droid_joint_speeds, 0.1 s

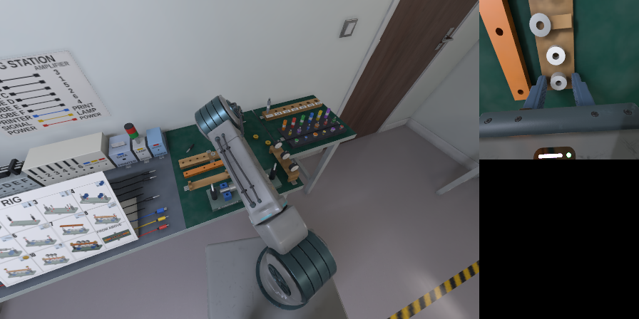R joints -26 65 -34 77 41 50 58, 672 69 21, 0 0 -100, 97 23 0, 38. Torso joints 565. Base. Head -9 52. Camera -2 139 770, 61 -9 -78, -15 -99 0

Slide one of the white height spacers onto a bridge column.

[0.00, 0.01, 0.00, -0.01, 0.00, 0.00, 0.01, 1.00, 0.000, 0.000, 0.000, 0.00, 0.00, 0.00]
